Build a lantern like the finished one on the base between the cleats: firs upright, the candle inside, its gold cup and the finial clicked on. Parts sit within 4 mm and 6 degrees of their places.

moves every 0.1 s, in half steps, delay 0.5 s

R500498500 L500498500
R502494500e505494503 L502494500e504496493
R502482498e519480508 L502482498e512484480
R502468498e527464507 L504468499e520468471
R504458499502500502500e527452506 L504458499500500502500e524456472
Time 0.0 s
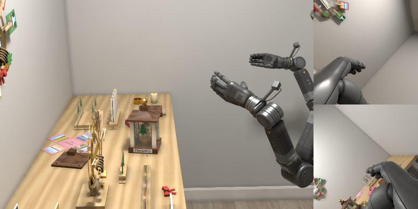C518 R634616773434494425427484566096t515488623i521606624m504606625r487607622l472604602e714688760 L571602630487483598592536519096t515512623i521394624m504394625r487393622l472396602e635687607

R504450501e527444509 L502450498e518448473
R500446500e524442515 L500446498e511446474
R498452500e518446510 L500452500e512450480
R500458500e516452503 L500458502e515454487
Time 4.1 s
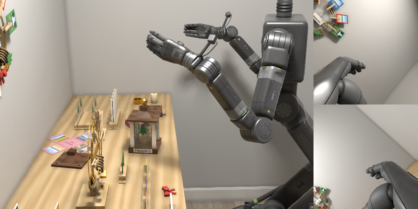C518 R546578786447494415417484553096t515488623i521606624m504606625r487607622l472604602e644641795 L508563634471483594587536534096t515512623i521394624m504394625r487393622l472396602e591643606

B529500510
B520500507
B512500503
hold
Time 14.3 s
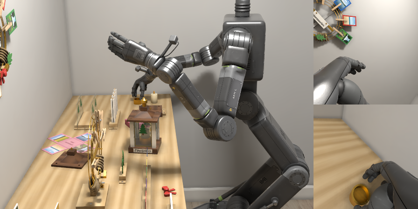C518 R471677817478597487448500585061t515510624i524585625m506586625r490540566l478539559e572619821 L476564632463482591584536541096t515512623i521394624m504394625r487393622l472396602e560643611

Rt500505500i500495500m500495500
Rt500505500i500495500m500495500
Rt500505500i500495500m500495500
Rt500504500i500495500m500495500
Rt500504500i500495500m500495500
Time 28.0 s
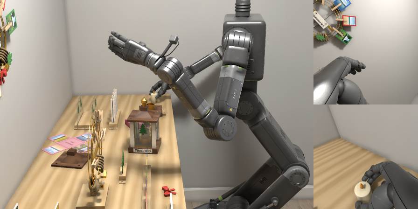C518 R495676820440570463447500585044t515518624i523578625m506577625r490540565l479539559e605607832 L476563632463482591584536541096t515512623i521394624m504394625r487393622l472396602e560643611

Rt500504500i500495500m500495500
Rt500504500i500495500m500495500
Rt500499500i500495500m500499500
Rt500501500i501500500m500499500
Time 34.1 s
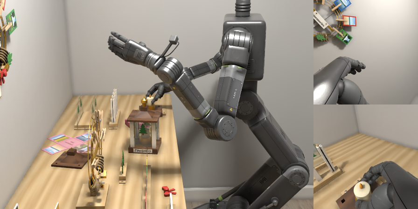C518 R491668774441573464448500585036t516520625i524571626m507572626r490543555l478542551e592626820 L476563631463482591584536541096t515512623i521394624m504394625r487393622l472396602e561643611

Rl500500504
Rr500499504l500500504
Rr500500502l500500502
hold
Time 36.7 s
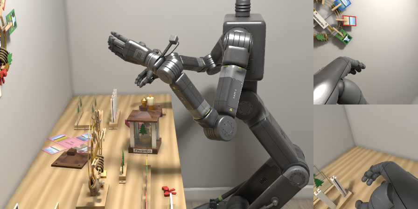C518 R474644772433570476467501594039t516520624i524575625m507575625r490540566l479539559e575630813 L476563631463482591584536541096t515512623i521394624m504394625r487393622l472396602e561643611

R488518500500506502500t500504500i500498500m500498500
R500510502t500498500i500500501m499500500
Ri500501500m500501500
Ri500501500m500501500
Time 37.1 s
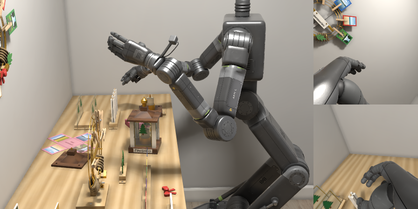C518 R456642769426566493491500600031t515524624i524571625m507571625r490540565l478539559e555633795 L476564631463482591584536541096t515512623i521394624m504394625r487393622l472396602e561643611

hold
hold
hold
R504498503
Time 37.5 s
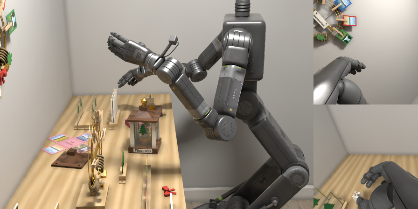C518 R453645769425566497495500600030t515525624i524570626m506570625r490540566l478539560e552633790 L476564631463482591584536541096t515512623i521394624m504394625r487393622l472396602e561643611

hold
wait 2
R493506503
R485514501
R478524500500502500500
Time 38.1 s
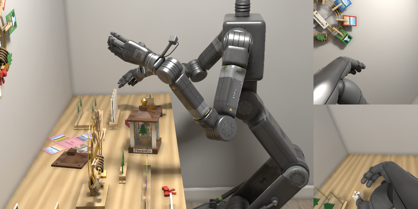C518 R453645769425566496495500600032t515523624i524570625m506570625r490540566l478539560e552633790 L476564631463482591584536541096t515512623i521394624m504394625r487393622l472396602e561643611

R473532501500504500500t500502500i500498500m500498500
R478532500t500504500
R486530499t500501500i500498500
R495524503t500504500i500495500m500495500
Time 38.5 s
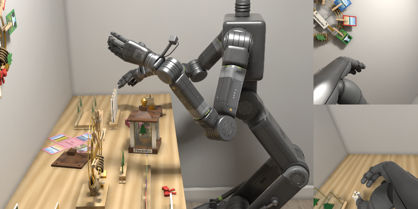C518 R452646769425566496495500600032t515523624i524570625m506570625r490540566l478539560e552633790 L476564631463482591584536541096t515512623i521394624m504394625r487393622l472396602e561643611

R500520502i500495500
R502510500t500504500i500495500m500495500
Rt500503500i500495500m500495500
Rt500503500i500495500m500495500
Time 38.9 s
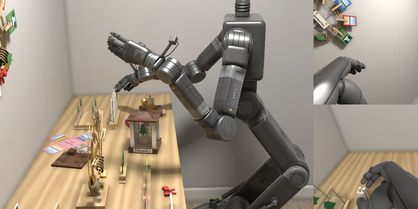C518 R447652769425566498497500600028t515525624i524569625m506569625r490540566l478539560e550633786 L476564631463482591584535541096t515512623i521394624m504394625r487393622l472396602e561643611

R502500502t499503500i500495500m500495500
Rt499504500i500494500m500495500
Rt499500500i500499500m500499500
Rt501507498i499497498m500498498r500500499l501500499
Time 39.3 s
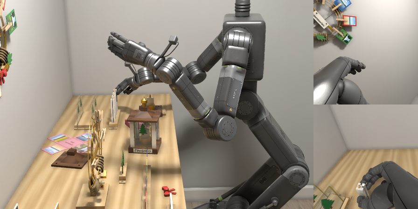C518 R446656769425566498497500600019t516529624i524563625m506563625r490540566l478539560e550634785 L476564631463482591584536541096t515512623i521394624m504394625r487393622l472396602e561643611

R502498502t501514496i498495498m500495497r500500497l501500497
R500492502t502518494i498492497m499493496
R500482502t502516495r500500497l501500497e495492507
R500470502t502516495i499490497m499492497r500500497l501500498e492490509
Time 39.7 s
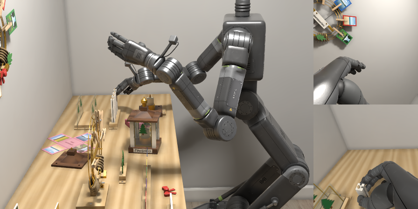C518 R446656769425566498497500600013t515530625i524558626m506559626r490540566l478539560e550634785 L476564631463482591584536541096t515512623i521394624m504394625r487393622l472396602e561643611

R502464502l501500498e493492507
R502468502r500500497l500500498e493494505
R502478502e495494503
R502488502r500501497l500500498
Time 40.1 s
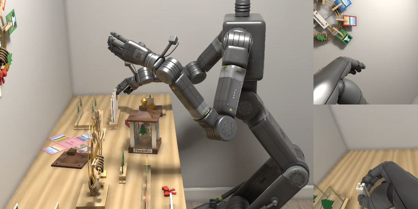C518 R446655769425566498497500600011t515532624i523559626m506559625r490540563l479539557e550634785 L476564631463482591584536541096t515512623i521394624m504394625r487393622l472396602e561643611

hold
hold
Rr499501498l500501499
R502498500
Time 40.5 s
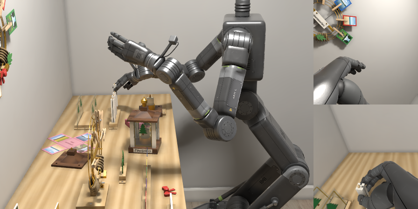C518 R446649769425566498497500600011t515532624i524558626m506558625r490540560l479539554e548632786 L476564631463482591584535541096t515512623i521394624m504394625r487393622l472396602e561643611

R504488501
R510478500r500501499l500501499
R531470496500502502500
R557468491
R578476487e533516521
R591488484502502500500e540520522
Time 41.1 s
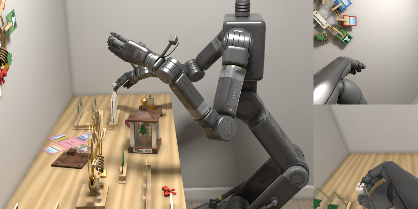C518 R446648769425566498497500600011t515532624i524558626m506558625r490542557l479540552e548632786 L476564631463482591584536541096t515512623i521394624m504394625r487393622l472396602e561643611

R595506484e548524516
R589518483502502502500e553524513
R574528486
R553534492e546524497
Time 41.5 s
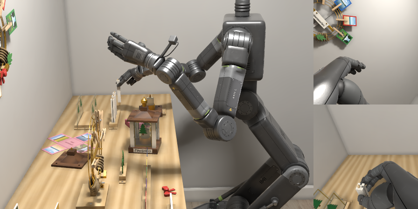C518 R453643768424565498498500600011t515532624i524558626m506558625r490542556l478541551e551633788 L475564631463482591584535541096t515512623i521394624m504394625r487393622l472396602e561643611

R531532496500502500500e539524487
R515524499e527518485
R504514501
hold
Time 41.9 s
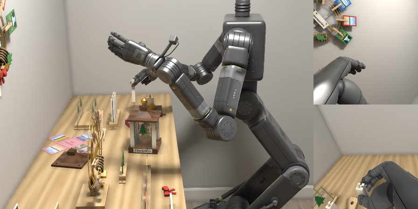C518 R472643764424565500499499600011t515532624i524558626m506558625r490542556l478541551e561638792 L476563631463482591584536541096t515512623i521394624m504394625r487393622l472396602e560643611

hold
hold
hold
R500504500
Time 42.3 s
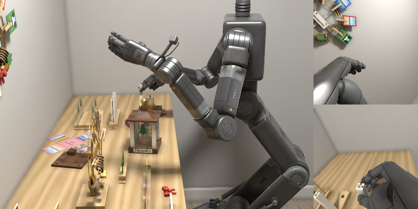C518 R480649763423564501500498600011t515532624i524558626m506558625r490542556l478541551e569642790 L476563631463482591584536541096t515512623i521394624m504394625r487393622l472396602e561643611

R500508502
R500510502
R500508502
R500508502
R500506502
hold
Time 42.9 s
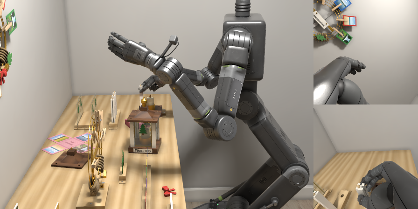C518 R480650762423564501500498600011t515532624i524558626m506558625r490542556l478541551e569643790 L476564631463482591584536541096t515512623i521394624m504394625r487393622l472396602e561643611

hold
R502500502
hold
hold
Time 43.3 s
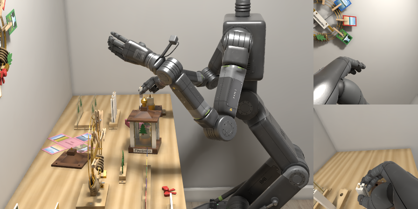C518 R480653762423564501500498600011t515532624i524558626m506558625r490542556l478541551e570643790 L476564631463482591584536541096t515512623i521394624m504394625r487393622l472396602e561643611

hold
R500508502
R500516502
R500518500
R502512500t501513496i498492497m500495498
R502506502t500504499i499497499m500498499
Rt500499500i500501500m500501500
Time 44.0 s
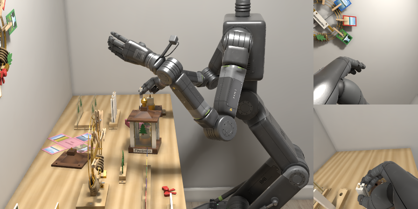C518 R480653763423564501500498600011t515532624i524558626m506558625r490542556l478541551e571643790 L476564631463482591584536541096t515512623i521394624m504394625r487393622l472396602e561643611

Rt500499500
Rt500499500i500502500m500502500
Rt500498500i500503500m500503500
Rt500494500i500507500m500507500r500499501l500499501
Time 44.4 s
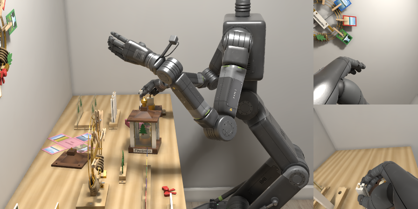C518 R480656762423564501500498600011t515532624i524558626m506558625r490542556l478541551e572644789 L476564631463482591584536541096t515512623i521394624m504394625r487393622l472396602e561643611

Rt500493500i500509500m500508500r500497503l501498503
Rt500496500r500499506l501498505
Rt500499500r500499505
hold
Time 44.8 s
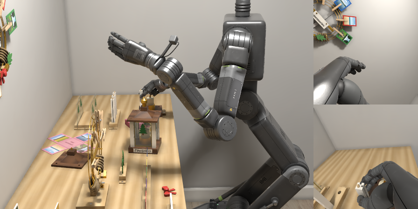C518 R480657763423564501500498600015t515530624i524560626m506560625r490542556l478541551e572644790 L476564631463482591584536541096t515512623i521394624m504394625r487393622l472396602e561643611

Rm500501500r500500502l500500502
Rr500500502
Rr500500502l500500502
Rr500500502
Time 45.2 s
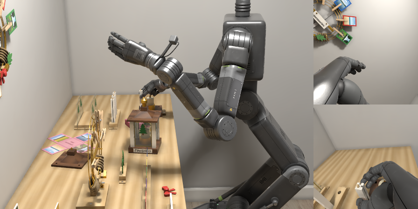C518 R480657763423564501500498600029t515524624i524568626m506568625r490540559l479539554e572644790 L476564631463482591584536541096t515512623i521394624m504394625r487393622l472396602e561643611

Rr500500502l501500502
hold
R500498502
R500488502
R500474502
R500456502e481492504
R498440498e474492499
R489436485502500502500e475502473
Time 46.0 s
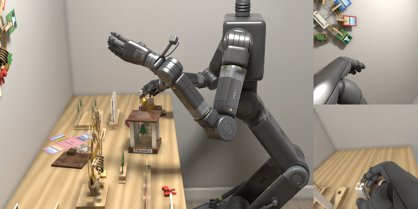C518 R480657763423564501500498600030t515524624i524570626m506569625r490540566l479539559e572644790 L476564631463482591584536541096t515512623i521394624m504394625r487393622l472396602e561643611

R477444471e477512440
R461458449499500506500e469512422
R450470433498498508500
R444482423498498508500
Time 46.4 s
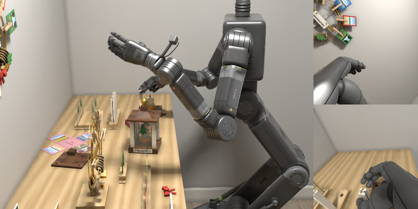C518 R480650763423564501500498600030t515524624i524570626m506569625r490540566l479539560e570643790 L476564631463482591584536541096t515512623i521394624m504394625r487393622l472396602e561643611

R442492423498498508500t500499500m500501500
R444504423498498508500e457484438
R447514428498498508500e462482445
R457522440498498508500e464478466
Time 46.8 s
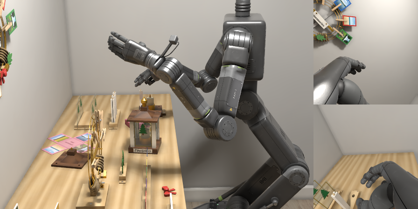C518 R474639754422562500499499600030t515524624i524570626m506570625r490540566l479539560e564644779 L476564631463482591584536541096t515512623i521394624m504394625r487393622l472396602e561643611

R468526455499498506500e466474487
R482528476e476482499
R494524491e489492504
R498514498e497498504
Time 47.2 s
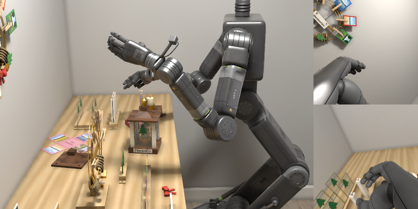C518 R461638737418558499498499600032t515523624i524570626m506570625r490540566l479539560e553642764 L476564631463482591584535541096t515512623i521394624m504394625r487393622l472396602e561643611

hold
hold
hold
R495504503
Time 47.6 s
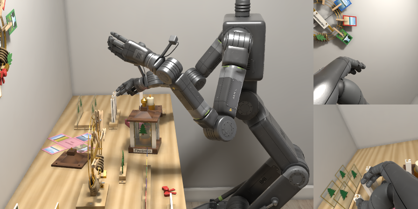C518 R455644728416555498497499600032t515523624i524570626m506570625r490540566l479539560e547637760 L476564631463482591584535541096t515512623i521394624m504394625r487393622l472396602e561643611

R487512502500500502500e489490504
R475522501e478482506
R469532502498500500500t500501500i500499500e475478501
R475534501t500502500m500498500e484486497
R485528501t500503500i500495500m500497500e490490498
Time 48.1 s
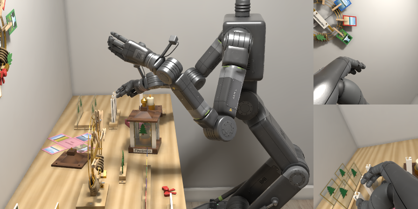C518 R455645728416555498497500600032t515523624i524570626m506570625r490540566l479539560e546637760 L476564631463482591584536541096t515512623i521394624m504394625r487393622l472396602e561643611

R496524501t500505500i500493499m500495500e496496499
R500518502i500493499m500495500
R502510502t500504500i500494500m500495500
Rt500504500i500496500m500495500
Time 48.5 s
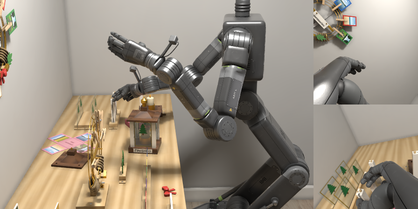C518 R449651728416554498497500600031t515524624i524569626m506570625r490540566l479539560e543634760 L476564631463482591584536541096t515512623i521394624m504394625r487393622l472396602e561643611

Rt500504500i500495500m500495500
Rt500504500i500494500m500495500
Rt500499500i500499500m500495500
Rt500502499i499498499m500499499
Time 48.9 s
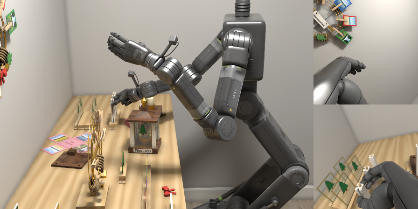C518 R448656728416555498497500600020t515528624i524562625m506565625r490540566l479539560e541633760 L476564631463482591584536541096t515512623i521394624m504394625r487393622l472396602e561643611

Rt500510497i499496498m500498498r500500499l500500499
Rt501517495i499493497m500496497r500500497l500500497
R500492500t502520494i498491497m500493497
R500484500t502518495m500492497r500500497l501500497
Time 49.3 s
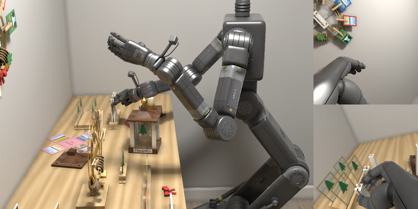C518 R448656728416555497497500600013t515530625i524558626m506559626r490540566l479539560e542633760 L476564631463482591584536541096t515512623i521394624m504394625r487393622l472396602e561643611

R502470502i498490497r500500497l501501497
R502464502t502516495
R500468502r500500497l500500498
R500476502t502517494r500501497l500500498
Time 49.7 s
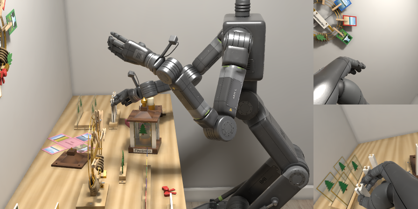C518 R448656728416555497497500600011t515532624i524558625m506559625r490540564l479539558e542633760 L476564631463482591584536541096t515512623i521394624m504394625r487393622l472396602e561643611

R502488502
hold
Rr500501498l500501499
hold
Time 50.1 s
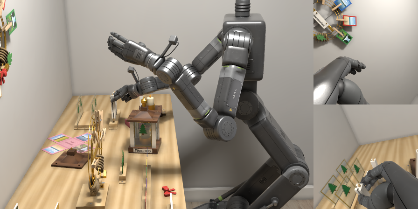C518 R448650727416555497497500600011t515532624i524557626m507559625r490540561l479540554e541632761 L476564631463482591584536541096t515512623i521394624m504394625r487393622l472396602e561643611

R502496502
R502484502r499501499l500501499
R502468502
R503442505500498500500e485484515
R506418511500494502500e480478527
R508400520500488500500e482476539
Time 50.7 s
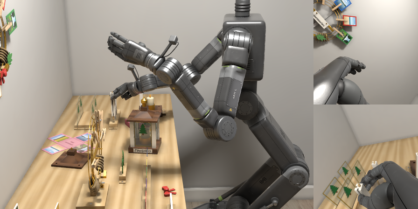C518 R448648727416555497497500600011t515532624i524557626m507559625r490541557l479540552e540631761 L476564631463482591584536541096t515512623i521394624m504394625r487393622l472396602e561643611

R513394529500482500500e486476550
R518396540500474500500e494478568
R523406547498470500500e504480580
R524420554498466500500t503517494m499492496r500501500e515482587
